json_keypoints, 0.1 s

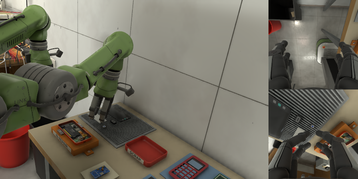R 515 45 795, -13 14 -98, -79 -61 2, 14, tips 18 -15 149, 18 14 148, -18 15 148, -18 -15 148. L 421 300 826, 0 0 -100, 0 -100 0, 126, tips 18 74 147, 18 -74 147, -18 -74 147, -18 74 147. Base. Camera 103 -520 1205, 65 65 -40, 73 -67 10
{"right": {"points": [530.2, 28.5, 913.3, 528.1, 55.7, 795.2, 501.3, 35.1, 795.8], "thumb": [18.5, -15.3, 148.5], "index": [18.4, 14.4, 148.4], "middle": [-18.4, 14.8, 148.2], "ring": [-18.4, -14.6, 148.2]}, "left": {"points": [421.3, 299.5, 946.2, 421.5, 226.5, 826.2, 421.5, 372.6, 826.2], "thumb": [18.4, 74.0, 146.6], "index": [18.4, -74.1, 146.5], "middle": [-18.4, -74.1, 146.5], "ring": [-18.4, 74.1, 146.5]}, "base": [0.0, 0.0, 0.000]}

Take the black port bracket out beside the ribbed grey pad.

{"right": {"points": [530.3, 28.5, 913.2, 565.0, 84.2, 794.4, 464.4, 6.7, 796.5], "thumb": [18.5, -65.2, 149.3], "index": [18.4, 67.6, 148.7], "middle": [-18.4, 67.5, 148.5], "ring": [-18.4, -67.2, 148.5]}, "left": {"points": [421.3, 299.6, 946.1, 421.5, 226.7, 826.0, 421.5, 372.8, 826.2]}, "base": [0.0, 0.1, 0.000]}
